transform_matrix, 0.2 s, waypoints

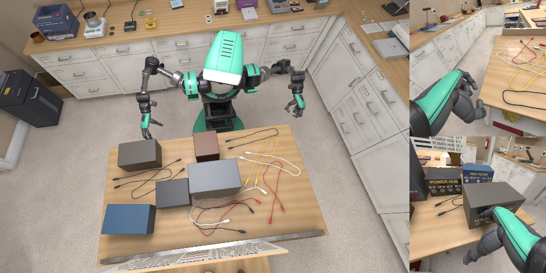R 402 -453 106, 28 39 -88, 82 -57 1, 96, tips 15 -12 123, 17 102 125, 7 110 125, -13 107 122, -28 104 102. L 398 397 97, 27 -40 -88, -82 -57 0, 14, tips 18 -26 107, 17 -67 108, 7 -43 74, -10 -41 66, -22 -39 59. Base. Camera 949 -161 1110, -43 0 -90, 12 99 -5
right matrix: 0.501 0.819 0.279 0.402 0.721 -0.573 0.389 -0.453 0.478 0.006 -0.878 0.106; gripper: 0.096; thumb: 0.015 -0.012 0.123; index: 0.017 0.102 0.125; middle: 0.007 0.110 0.125; ring: -0.013 0.107 0.122; little: -0.028 0.104 0.102
left matrix: 0.501 -0.821 0.273 0.398 -0.719 -0.571 -0.397 0.397 0.482 0.002 -0.876 0.097; gripper: 0.014; thumb: 0.018 -0.026 0.107; index: 0.017 -0.067 0.108; middle: 0.007 -0.043 0.074; ring: -0.010 -0.041 0.066; little: -0.022 -0.039 0.059
base: 0.000 0.000 0.000

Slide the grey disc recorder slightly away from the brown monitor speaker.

right matrix: 0.499 0.819 0.285 0.407 0.721 -0.574 0.387 -0.457 0.480 0.012 -0.877 0.106; index: 0.016 0.116 0.119; middle: 0.006 0.126 0.119
left matrix: 0.502 -0.821 0.271 0.399 -0.720 -0.570 -0.395 0.395 0.480 0.003 -0.877 0.097; ring: -0.010 -0.041 0.065
base: 0.000 -0.007 0.000
